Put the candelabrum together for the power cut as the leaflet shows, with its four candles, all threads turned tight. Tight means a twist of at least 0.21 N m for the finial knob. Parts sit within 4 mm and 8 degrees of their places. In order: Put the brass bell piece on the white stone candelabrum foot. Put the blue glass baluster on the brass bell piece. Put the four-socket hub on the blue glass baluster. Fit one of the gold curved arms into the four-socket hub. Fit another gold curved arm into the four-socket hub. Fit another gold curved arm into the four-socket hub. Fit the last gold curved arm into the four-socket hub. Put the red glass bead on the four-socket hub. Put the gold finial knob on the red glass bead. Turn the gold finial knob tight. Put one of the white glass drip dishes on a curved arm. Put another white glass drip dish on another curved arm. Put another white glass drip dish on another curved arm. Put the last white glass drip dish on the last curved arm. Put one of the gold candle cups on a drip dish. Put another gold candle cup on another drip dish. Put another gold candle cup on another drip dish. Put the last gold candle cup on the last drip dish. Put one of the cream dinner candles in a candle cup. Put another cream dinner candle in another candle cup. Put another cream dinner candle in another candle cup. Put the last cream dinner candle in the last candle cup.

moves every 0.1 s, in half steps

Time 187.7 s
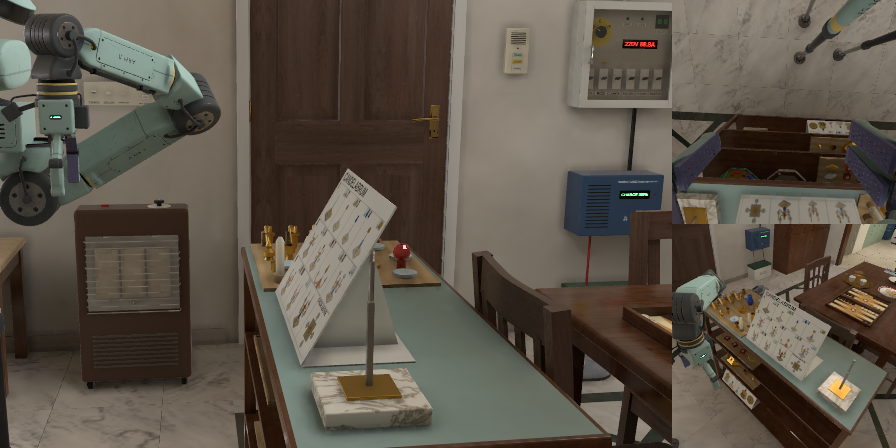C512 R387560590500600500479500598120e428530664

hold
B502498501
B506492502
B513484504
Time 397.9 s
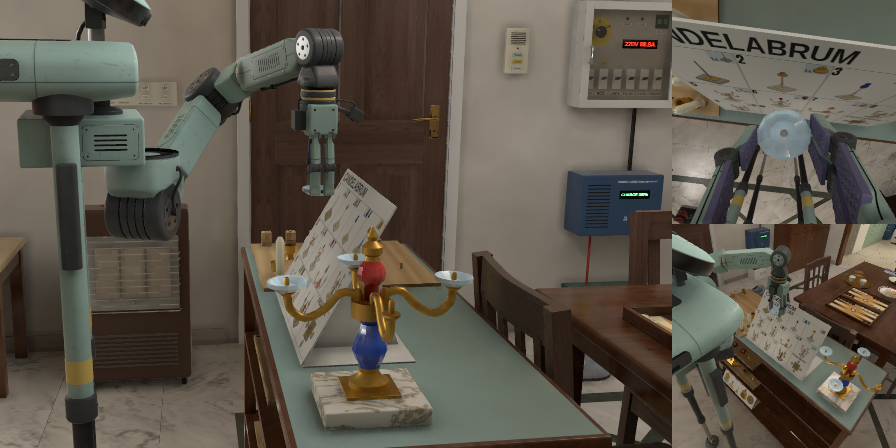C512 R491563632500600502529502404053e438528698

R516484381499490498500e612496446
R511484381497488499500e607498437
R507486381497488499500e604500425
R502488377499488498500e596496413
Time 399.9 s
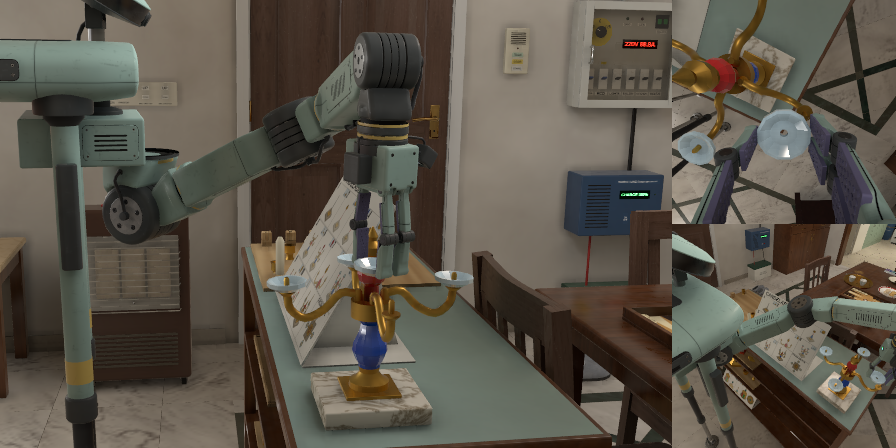C512 R513568508498600503558504418053e483536586

R529532477
R514516493
R507504501
hold
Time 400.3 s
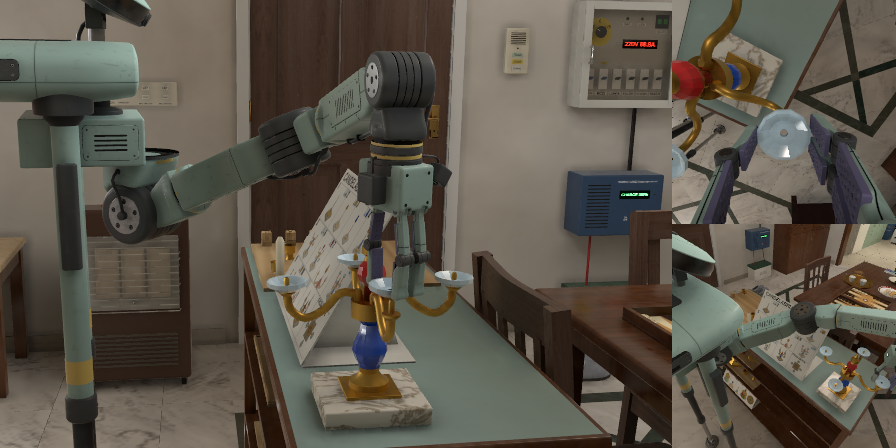C512 R516572505499600502558502418053e482539582

hold
hold
hold
R500502500502500499500
R501504497503500496500
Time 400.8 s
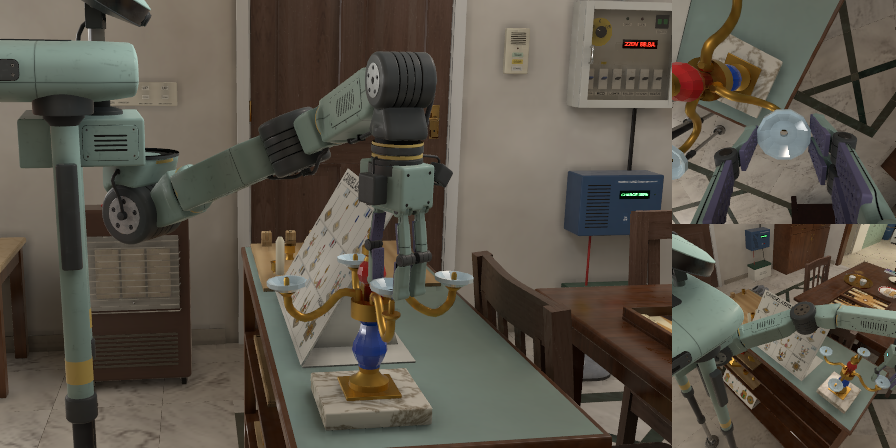C512 R517572505499600503558502418053e482539582

R501506497
R499506498501500497500
R500508500
R500510500
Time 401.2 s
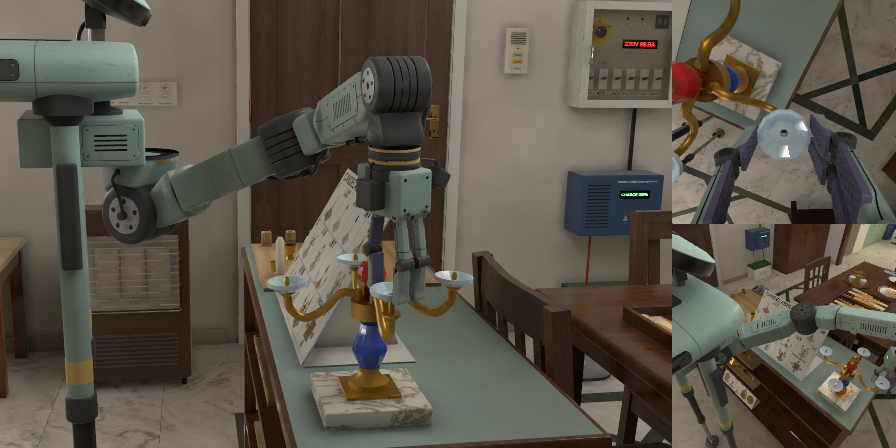C512 R517573505502600504558502418053e482539582

R500510500
R500510500
R500510500
R500510500
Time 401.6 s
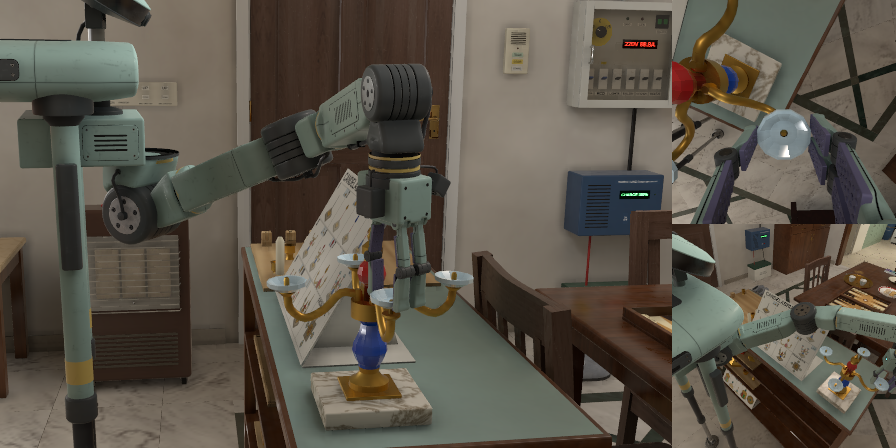C512 R517576505502600504558502418053e483540583

R500510500
R500510500
R500510500
R500510500
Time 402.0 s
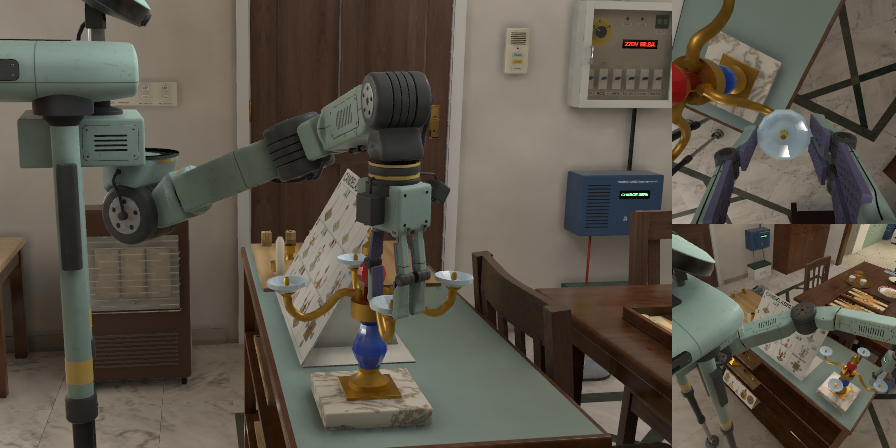C512 R517578505502600504558502418053e484541584

hold
hold
R500502500500500500517
hold
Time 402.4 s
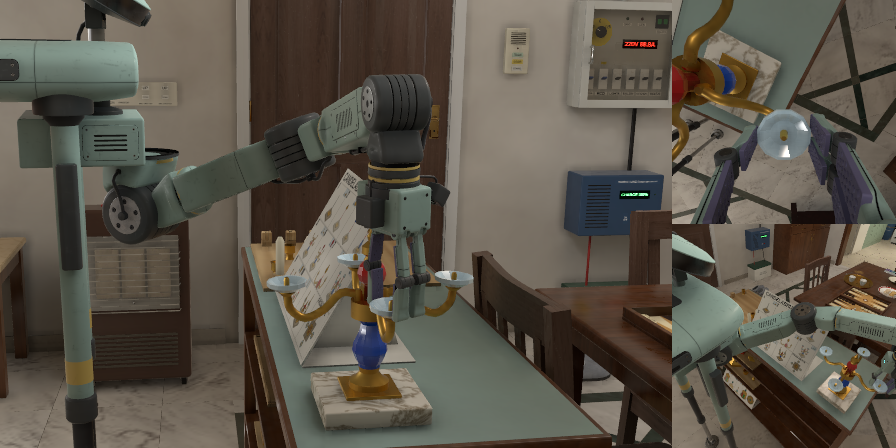C512 R517579505501600504558502418055e484541584

hold
hold
hold
hold
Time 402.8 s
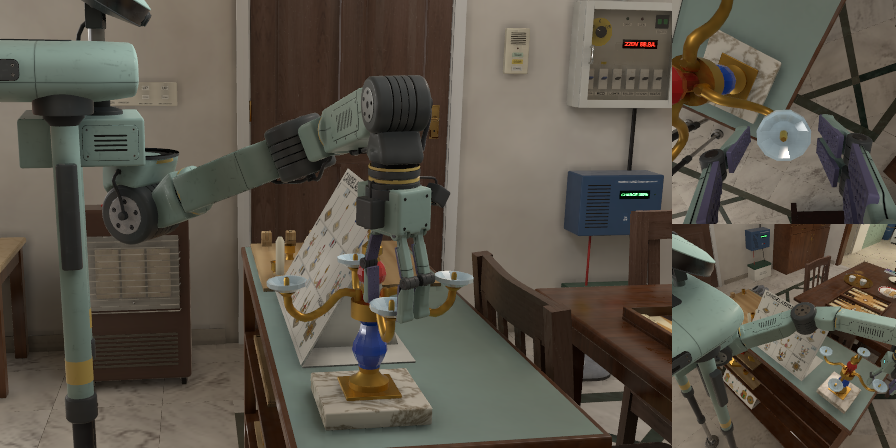C512 R517579505501600504558502418071e484541584

R500496500
R499478503
R495458507
R485444529
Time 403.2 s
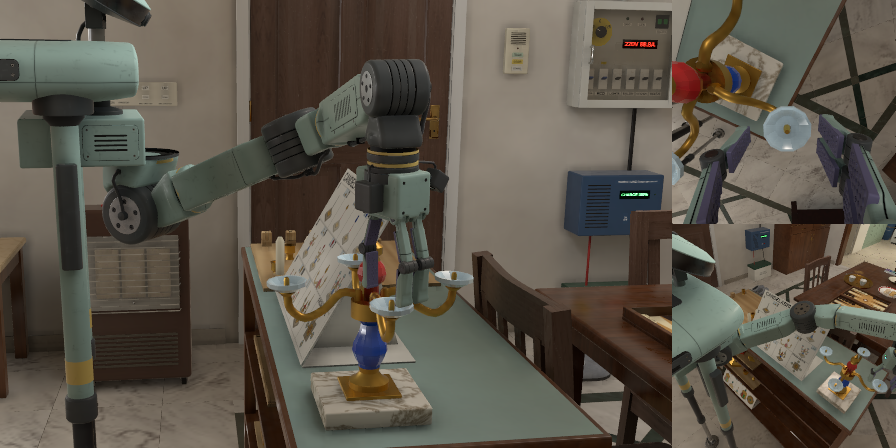C512 R516573506501600504558502418071e483539584

R476436552
R468434576
R462434592
R462444601
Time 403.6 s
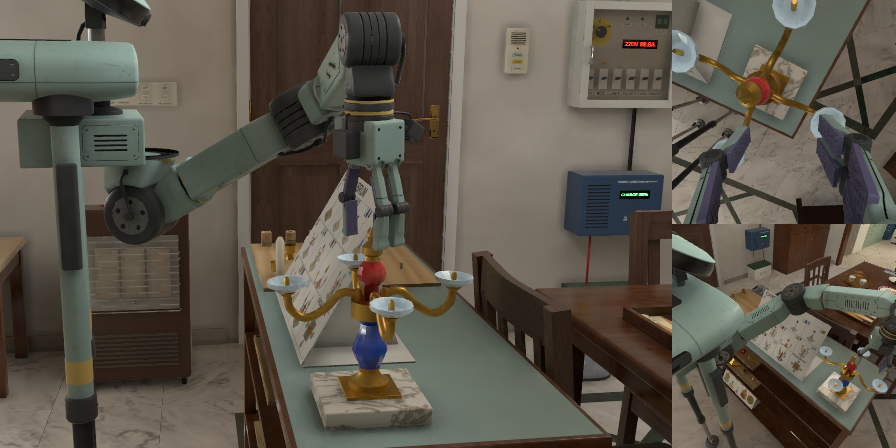C512 R509558523502600503558501418071e486529601

R465452606
R468464613
R474476615
R478488620e497498617
